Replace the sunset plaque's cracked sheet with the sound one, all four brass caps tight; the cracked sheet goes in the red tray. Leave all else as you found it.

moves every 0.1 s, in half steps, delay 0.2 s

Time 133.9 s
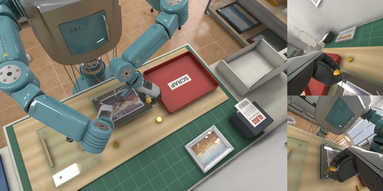C563 R478666308500600500519500598017t514531624i525562626m507564625e417611319 L518666332501600500401501511016t517468624i524438626m507437625e536598390

R536498481500600500500t502514496e430494479 L502498461500588500500t501483494m500508497
R536498481500604500500t502515495i498491497m499494497e434486484 L500498460500590500500
R539498480499604497500t502517495i498490497m499493497e451478487 L500498455500592500500
R545500479499602497500e470466495 L503500452502592501500
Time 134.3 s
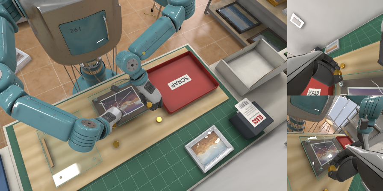C563 R485664305499600500573501568017t514531625i525562626m507564625e405609314 L518664324501600500422500562016t516468624i524438626m507437625e543596396

R545506479499594497500e496456500 L503506454499584502500
R539508480499586497500e517438506 L503510459499576502500
R531528485499574497500e533444512 L501528465499566502500
R525556487498558499500 L501558472499552502500
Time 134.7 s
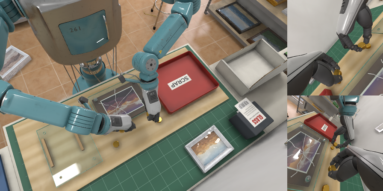C563 R493665300499600500600501505016t514532624i525562626m506564625e403600314 L518665315501600500473500596016t516468624i524439626m507437625e548598400

R517572492500540500500 L500572481500538500500
R510560495500526500500 L502560489500524500500
R504542498498516499500 L500540496500512500500
R500528500t502514496i497491497m501494498 L500528500
